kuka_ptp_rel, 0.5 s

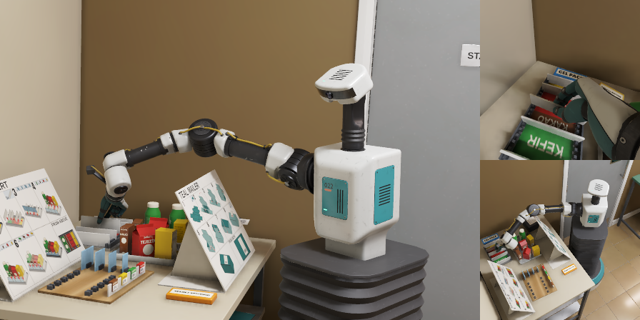R joints -35 109 54 -103 68 -40, 315 -796 933, 22 -41 -88, -84 -55 5, 0, tips 16 41 125, 23 55 125, 7 54 125, -10 43 56, -22 42 51. Torso joints 286. Base. Camera 1519 1048 1470, -70 -70 -14, -71 70 5

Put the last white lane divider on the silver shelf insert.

PTP_REL {A1 2.32, A2 -1.42, A3 2.17, A4 -4.29, A5 -0.06, A6 -0.35}
